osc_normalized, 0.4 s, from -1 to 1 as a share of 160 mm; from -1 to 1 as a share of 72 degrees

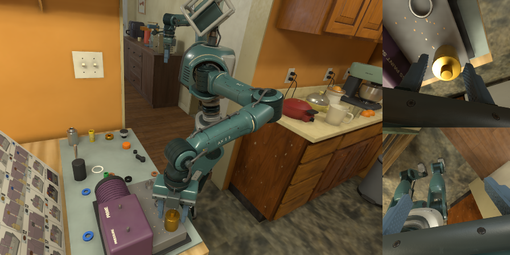R 252 -243 346, 0 0 -100, 0 -100 0, 110. L 138 664 105, 0 0 -100, -99 12 0, 54. Base. Camera 157 1067 604, -8 -88 -47, -99 1 13

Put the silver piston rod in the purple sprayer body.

[0.000, 0.000, 0.000, 0.000, 0.000, 0.000, -1.00, 0.276, -0.207, 0.252, 0.002, -0.001, 0.111, 0.46, 0.000, 0.000, 0.000]
